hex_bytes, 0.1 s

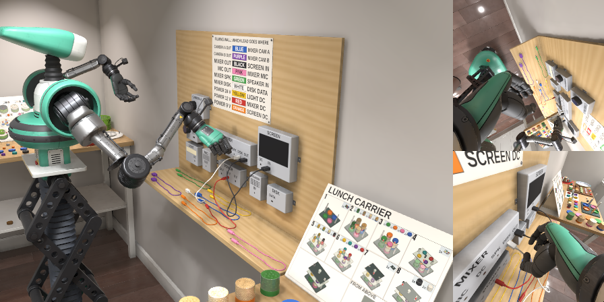R -2 490 1676, 41 86 29, 61 -3 -79, 10, tips 18 29 107, 17 65 108, 6 43 74, -10 40 66, -21 39 59. L -423 329 2121, 77 21 -60, 5 -96 -27, 20, tips 15 -29 124, 21 -64 125, 4 -65 125, -12 -65 122, -28 -67 109. Base. Camera 737, 0 28 96, 100 -1 0

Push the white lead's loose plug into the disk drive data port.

7CC7EA7B485C7F9757E41800800800800800800800800800800800800800800800800800800800800800C9E800800800800800800800800800800800800800800800800800800
